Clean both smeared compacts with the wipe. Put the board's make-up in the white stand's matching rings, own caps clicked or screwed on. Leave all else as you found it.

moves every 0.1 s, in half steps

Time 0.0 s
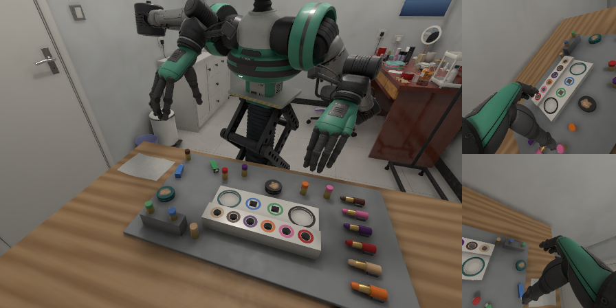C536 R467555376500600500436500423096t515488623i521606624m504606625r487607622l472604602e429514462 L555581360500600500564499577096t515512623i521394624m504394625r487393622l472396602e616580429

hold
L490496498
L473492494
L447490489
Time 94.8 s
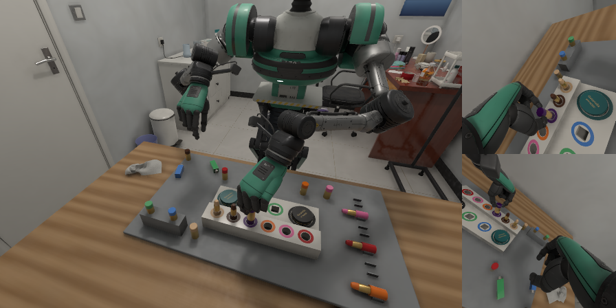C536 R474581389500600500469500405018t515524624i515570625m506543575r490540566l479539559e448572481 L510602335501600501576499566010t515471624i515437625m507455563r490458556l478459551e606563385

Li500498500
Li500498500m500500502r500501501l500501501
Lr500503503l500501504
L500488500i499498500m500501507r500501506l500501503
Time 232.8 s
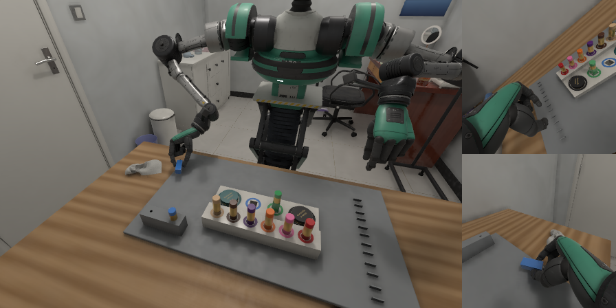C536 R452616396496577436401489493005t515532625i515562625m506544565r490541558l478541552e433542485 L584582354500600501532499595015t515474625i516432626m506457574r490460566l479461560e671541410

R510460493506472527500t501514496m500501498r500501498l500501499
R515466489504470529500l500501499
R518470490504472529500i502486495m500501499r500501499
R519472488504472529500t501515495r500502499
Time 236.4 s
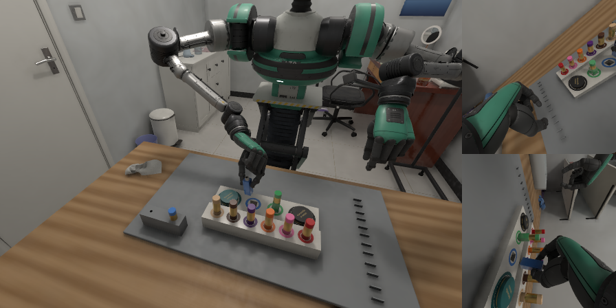C536 R511602356475566429587483453006t516533624i516562626m506545563r490543556l478542551e442531445 L584582354500600501532499595015t515474625i516432626m506457574r490460566l479461560e671541410

R527516482504472529500
R522520486504474526500
R513524491505480520500
R506518497502488511500
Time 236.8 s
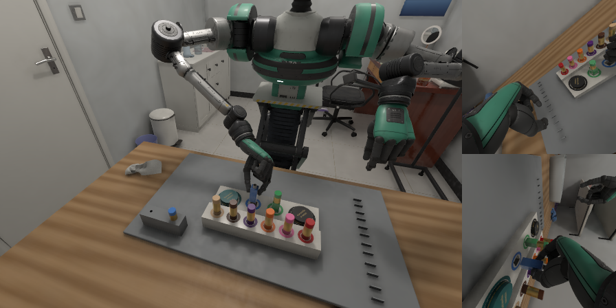C536 R515607353476564427595499468006t516533624i516562626m506545563r490543556l478542551e447526437 L584582354500600501532499595015t515474625i516432626m506457574r490460566l479461560e671541410

hold
R500502503
R500500500501500499500
hold
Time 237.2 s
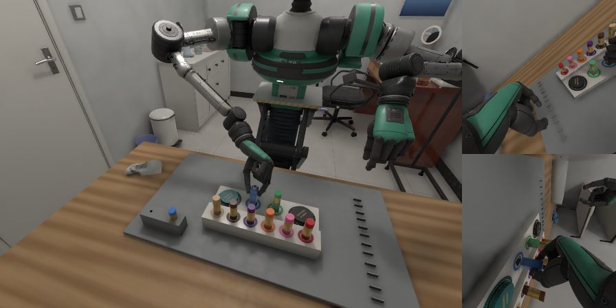C536 R515607353476564427595500469006t516533624i516562626m506545563r490543556l478542551e448527437 L584582354500600501532499595015t515474625i516432626m506457574r490460566l479461560e671541410

hold
hold
R499500501501500499500t503515496i501485495
R499502501503502495500
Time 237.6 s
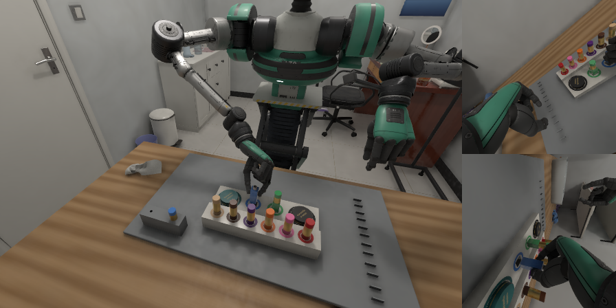C536 R515607354477565427595499469006t517533625i515562626m506545563r490543556l478542551e448526437 L584582354500600501532499595015t515474625i516432626m506457574r490460566l479461560e671541410

R499504501503502492500
R500506500
R500508500502500496500
R500512500t500515495
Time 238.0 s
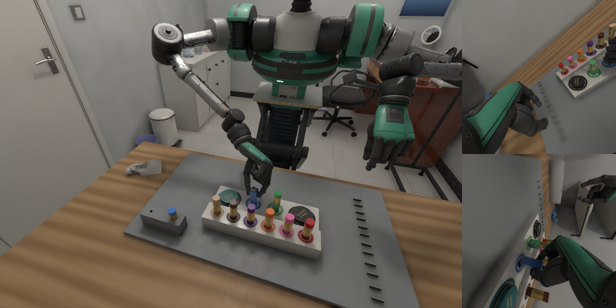C536 R515609354479566428595496468006t518533625i515562625m506545563r490543556l478542551e447528438 L584582354500600501532499595015t515474625i516432626m506457574r490460566l479461560e671541410

R499514501
R500514500
hold
R500508503
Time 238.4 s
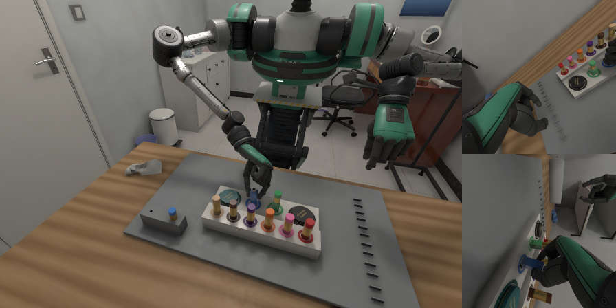C536 R515610354479566428595495468006t516533624i515562626m506545563r490543556l478542551e447530438 L584581354500600501532499595015t515474625i516432626m506457574r490460566l479461560e671541410

R499508501
hold
hold
R499498501
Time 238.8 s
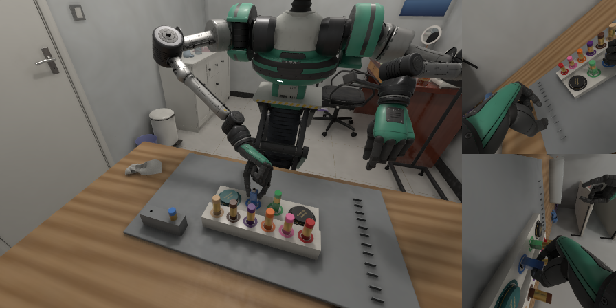C536 R515610354479566428595495468005t515533624i515562626m506545563r490543556l478542551e447531438 L584582354500600501532499595015t515474625i516432626m506457574r490460566l479461560e671541410

R499490501
R499484499
R500480500e503480497
R500486500e503484497
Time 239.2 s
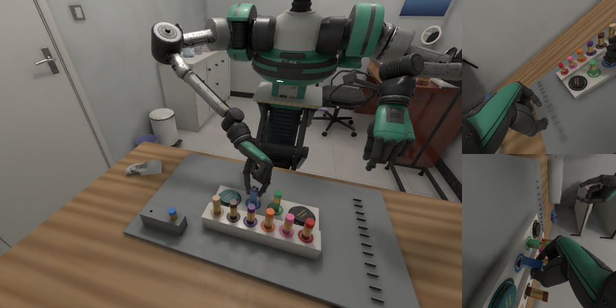C536 R515608354479567429595496468006t517533625i515562626m506545563r490543556l478542551e447528438 L584582354500600501532499595015t515474625i516432626m506457574r490460566l479461560e671541410

Rt500514496e501492499
hold
hold
R500498500
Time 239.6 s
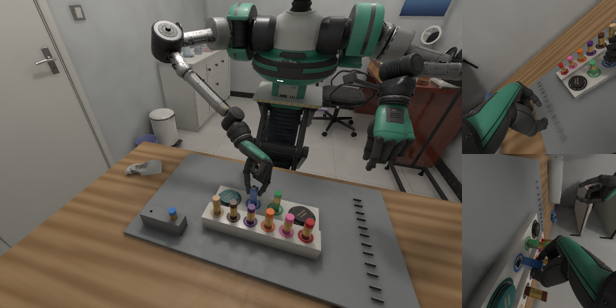C536 R515608354479567429595496468006t516533625i515562626m506545563r490543556l478542551e447527438 L584582354500600501532499595015t515474625i516432626m506457574r490460566l479461560e671541410

hold
hold
hold
R500500500498498504500
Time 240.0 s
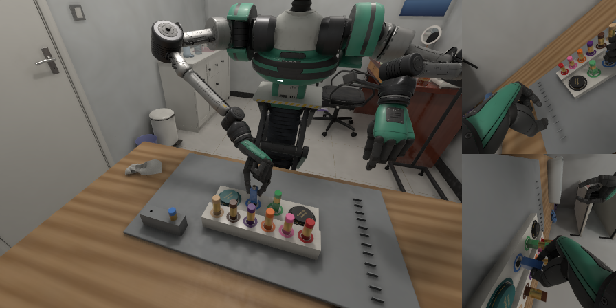C536 R515607354479567429595496468006t516533625i515562626m506545563r490543556l478542551e447527438 L584582354500600501532499595015t515474625i516432626m506457574r490460566l479461560e671541410

R499502501498496507500
R500504503498496510500
R500504503500496508500t499515495
R501502501500498506500
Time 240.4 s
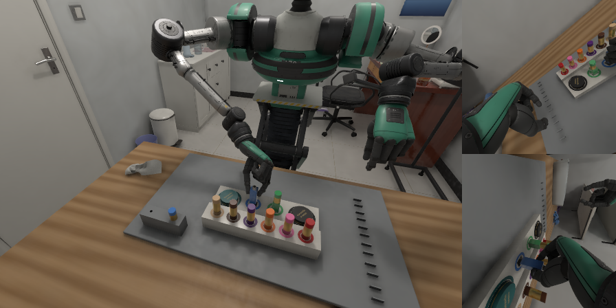C536 R515608354477565427596501471006t516533625i515562626m506545563r490543556l478542551e448526436 L584582354500600501532499595015t515474625i516432626m506457574r490460566l479461560e671541410

hold
hold
hold
hold
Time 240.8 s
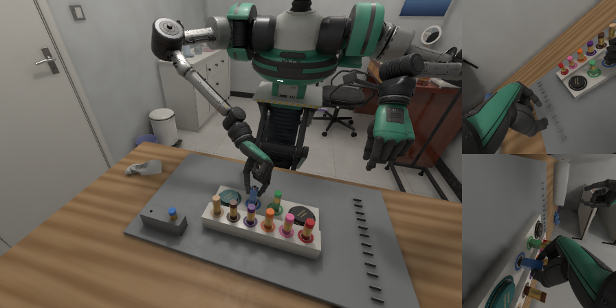C536 R515608354477565427596501470006t514533624i515562626m506545563r490543556l478542551e448525436 L584582354500600501532499595015t515474625i516432626m506457574r490460566l479461560e671541410

R500500500500504497500
R500502503500506492500
R500508503
R500512503
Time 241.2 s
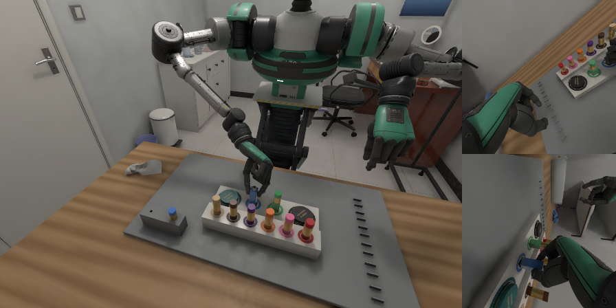C536 R515609354477566428595498468006t514533624i515562626m506545563r490543556l478542551e447527437 L584582354500600501532499595015t515474625i516432626m506457574r490460566l479461560e671541410

R500514500
R500516500
Rt502514496
hold
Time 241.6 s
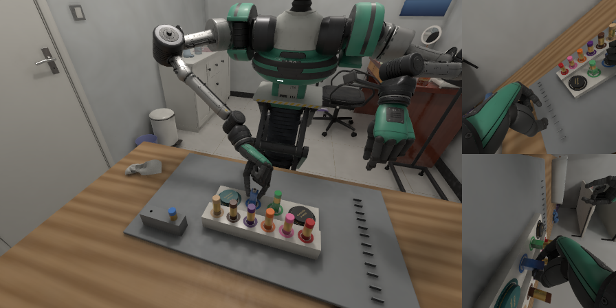C536 R515611354477565428595498468005t513533624i515562626m506545563r490543556l478542551e447530437 L584582354500600501532499595015t515474625i516432626m506457574r490460566l479461560e671541410

hold
R500498503
R500490503
R500482500t504514496
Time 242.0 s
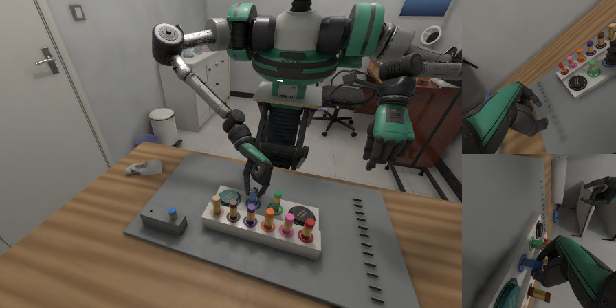C536 R515610354477566428595498468006t515533625i515562626m506545563r490543556l478542551e447529437 L584582354500600501532499595015t515474625i516432626m506457574r490460566l479461560e671541410

R500480500
R500486500
hold
hold
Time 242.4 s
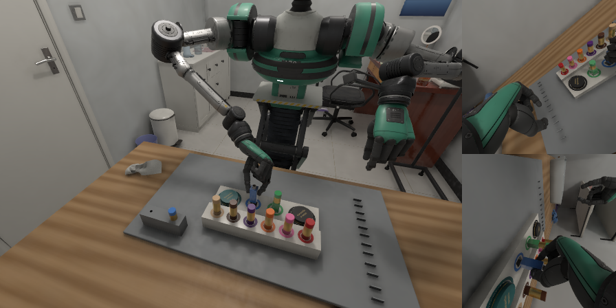C536 R515607354477566428595498468006t516532625i515562625m506545563r490543556l478542551e447527437 L584582354500600501532499595015t515474625i516432626m506457574r490460566l479461560e671541410

hold
hold
R500504497500500503500
R500508494500498503500
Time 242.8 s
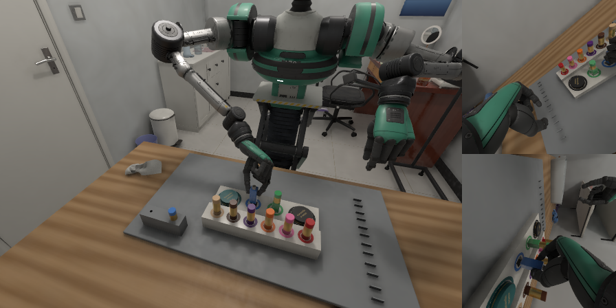C536 R515608354476565428595499468006t516532625i515562625m506545563r490543556l478542551e447527437 L584582354500600501532499595015t515474625i516432626m506457574r490460566l479461560e671541410

R500512494500498503500t500515495
R500512497
R500512500
R501512501
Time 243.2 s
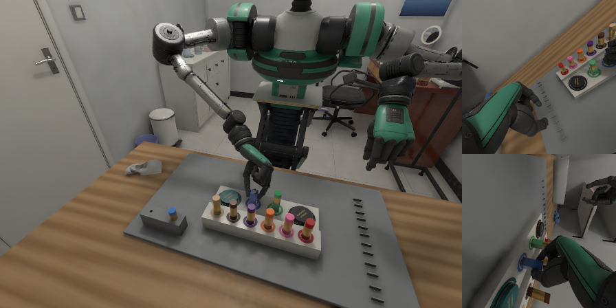C536 R515611353477565428595500469006t515533625i515562626m506545563r490543556l478542551e448528436 L584582354500600501532499595015t515474625i516432626m506457574r490460566l479461560e671541410

R501508501
hold
hold
R499504501e503494495
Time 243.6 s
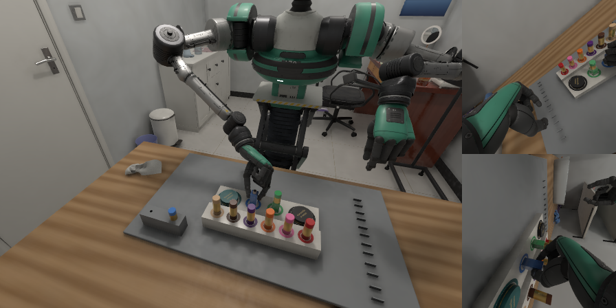C536 R515611353477565428595500469006t515533625i515562626m506545563r490543556l478542551e448529436 L584582354500600501532499595015t515474625i516432626m506457574r490460566l479461560e671541410

R499510501e505500493
R500512500e503508497
R500512500
R500506500
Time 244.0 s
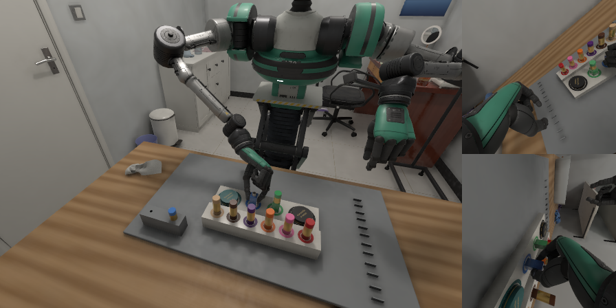C536 R515614353476565428595500469006t515533624i515562626m506545563r490543556l478542551e449530436 L584582354500600501532499595015t515474625i516432626m506457574r490460566l479461560e671541410

hold
hold
hold
hold
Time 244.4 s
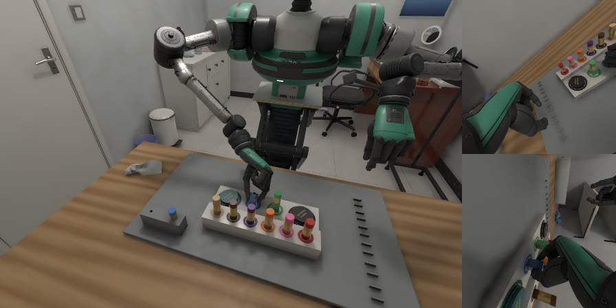C536 R515614353477565428595500469006t515533624i515562626m506545563r490543556l478542551e449531436 L584582354500600501532499595015t515474625i516432626m506457574r490460566l479461560e671541410

R500500500t500507498i501492498
R500502500t501500500i500499500
Rt500499500i500501500
Rt500499500i500502500
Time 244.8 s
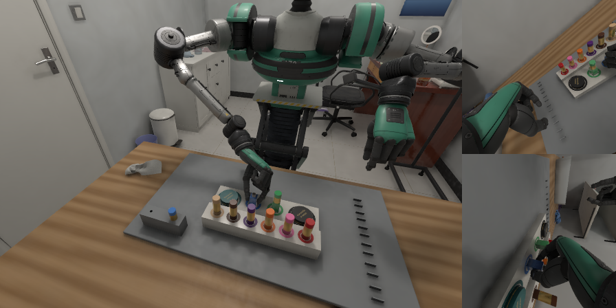C536 R515614353477565428595500469008t515531625i515563626m506545563r490543556l478542551e449531436 L584582354500600501532499595015t515474625i516432626m506457574r490460566l479461560e671541410

Rt500498500i500502500
Rt500498500i500503500
Rt500492500i500507500m500499504r500498504l501498502
Rt500494500i500505500l501497503
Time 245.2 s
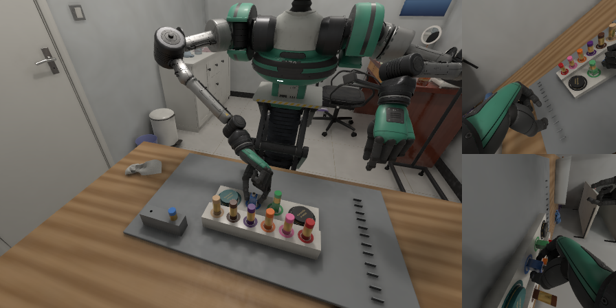C536 R515614353477565428595500469015t515526625i515569626m506544565r490542558l479541552e449531436 L584582354500600501532499595015t515474625i516432626m506457574r490460566l479461560e671541410

Rm500500506r500498507l501498506
Rm500500506r500500504l500499505
R500498500m500500506r500500504
R500484500501502499500m500500502l500500502
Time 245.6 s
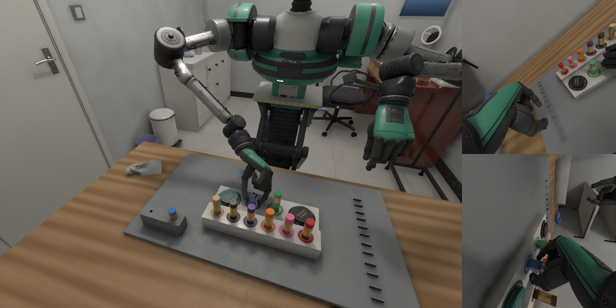C536 R515614353477565428595500469018t515524625i515571626m506544572r490541563l479539557e449531436 L584582354500600501532499595015t515474625i516432626m506457574r490460566l479461560e671541410

R500466500504504499500t500501500i500499500m500500502r499500502l500500502
R495444497510510493500m500500502
R486432494516514488500r500499501
R474428489522520483500m500500502r500499501
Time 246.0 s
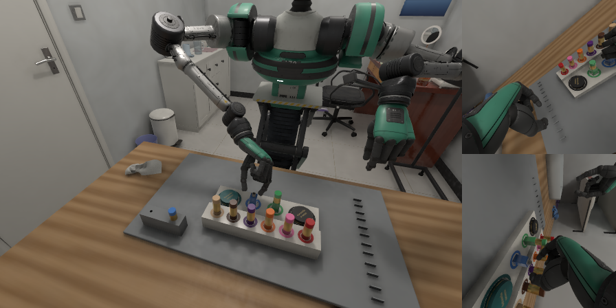C536 R513603353476572435592497462017t515524625i515570626m507544573r490541565l478539559e449521436 L584582354500600501532499595015t515474625i516432626m506457574r490460566l479461560e671541410

R463434485524522481500
R453444480524522481500r500500501
R443454478524522481500
R446468479519520485500
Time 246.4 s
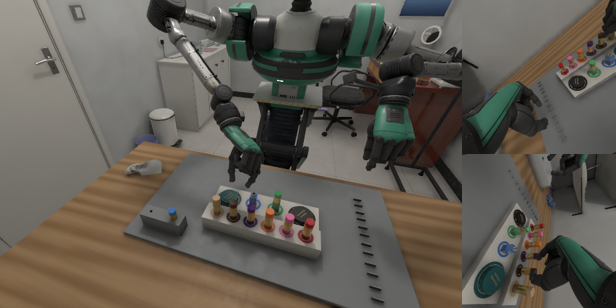C536 R503593350477584451585493448017t515524625i515570626m507543574r490540566l478539559e450505438 L584582354500600501532499595015t515474625i516432626m506457574r490460566l479461560e671541410

R456480483515514489500
R462490488512510492500
R462490488512510492500e517472498
R465492488510510493500e510484499
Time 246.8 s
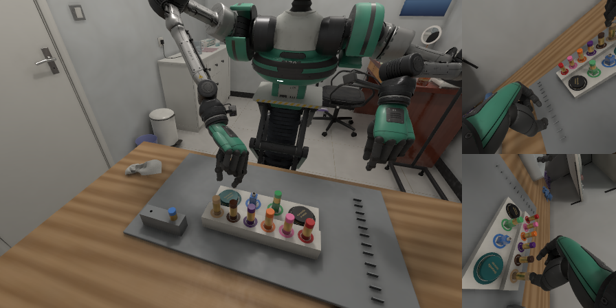C536 R496591347479589460580492441017t515524625i515570626m507543574r490540566l478539559e454497438 L584582354500600501532499595015t515474625i516432626m506457574r490460566l479461560e671541410

R472496490509508495500e501496501
R476496492506506495500e496502504
R479498492504506496500e487518504
R479498492504506496500e477528510
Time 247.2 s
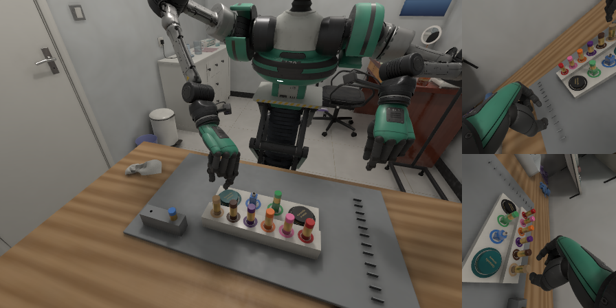C536 R491590345480591465577492437017t515524625i515570626m507543574r490540566l478539559e453498438 L584582354500600501532499595015t515474625i516432626m506457574r490460566l479461560e671541410

R481500493507504496500e474532513
R479500495506504495500e474536513
R479498492504504496500e475534514
R478500493504506496500e478536512
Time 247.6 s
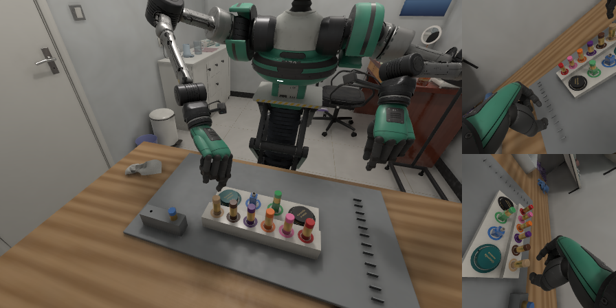C536 R487590344482593469575492434017t515524625i515570626m507543574r490540566l478539559e448505441 L584582354500600501532499595015t515474625i516432626m506457574r490460566l479461560e671541410

R464498487509508495500e475546511
R436504479516514488500e477562510
R414506470522520483500e486562502
R410514468524522481500e501554486
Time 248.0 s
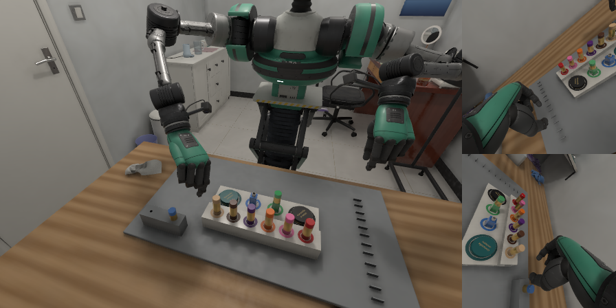C536 R474591340488598482567494426017t515524625i515570626m507543574r490540566l478539559e444516442 L584582354500600501532499595015t515474625i516432626m506457574r490460566l479461560e671541410

R420518470524522481500e513544475
R435528475522522483500
R454534482519520485500
R471534488512514489500
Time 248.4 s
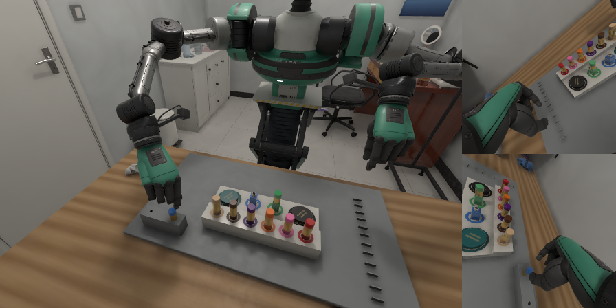C536 R462597336498600498555499416017t515524625i515570626m507543574r490540566l478539559e448524437 L584582354500600501532499595015t515474625i516432626m506457574r490460566l479461560e671541410

R485524495507508493500
hold
R500502500
hold
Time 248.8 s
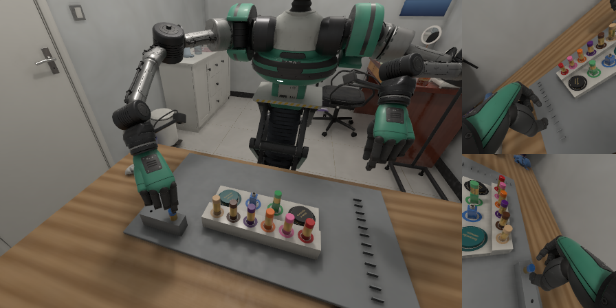C536 R461600336501600500553499415017t515524625i515570626m507543574r490540566l478539559e449527435 L584582354500600501532499595015t515474625i516432626m506457574r490460566l479461560e671541410

hold
hold
hold
R500514500500502503500
